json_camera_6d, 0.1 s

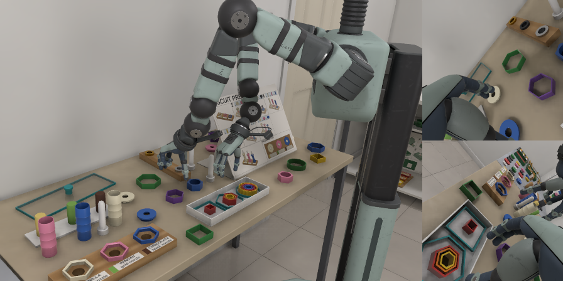R 54 95 1292, -6 93 36, -73 20 -65, 53, tips 13 6 105, 20 72 106, 6 72 105, -8 34 55. L -107 89 1189, -4 92 38, 74 29 -61, 81, tips 12 9 104, 20 -87 105, 5 -88 105, -8 -34 55. Base. Camera 681, 5 -93 -38
{"right": {"position": [0.054, 0.095, 1.292], "rotation": [0.678, 0.299, -0.672, -0.733, 0.204, -0.649], "gripper": 0.053, "thumb": [0.013, 0.006, 0.105], "index": [0.020, 0.072, 0.106], "middle": [0.006, 0.072, 0.105], "ring": [-0.008, 0.034, 0.055]}, "left": {"position": [-0.107, 0.089, 1.189], "rotation": [0.669, -0.257, 0.697, 0.742, 0.286, -0.606], "gripper": 0.081, "thumb": [0.012, 0.009, 0.104], "index": [0.020, -0.087, 0.105], "middle": [0.005, -0.088, 0.105], "ring": [-0.008, -0.034, 0.055]}, "base": [0.000, 0.000, 0.000]}

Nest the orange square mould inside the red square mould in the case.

{"right": {"position": [0.030, 0.045, 1.300], "rotation": [0.600, 0.319, -0.733, -0.798, 0.173, -0.578], "gripper": 0.053, "thumb": [0.013, 0.006, 0.105], "index": [0.020, 0.072, 0.106], "middle": [0.006, 0.072, 0.105], "ring": [-0.008, 0.034, 0.055]}, "left": {"position": [-0.107, 0.089, 1.189], "rotation": [0.669, -0.256, 0.698, 0.742, 0.285, -0.607], "gripper": 0.081, "thumb": [0.013, 0.010, 0.104], "index": [0.020, -0.088, 0.105], "middle": [0.005, -0.088, 0.105], "ring": [-0.008, -0.034, 0.055]}, "base": [0.000, 0.000, 0.000]}
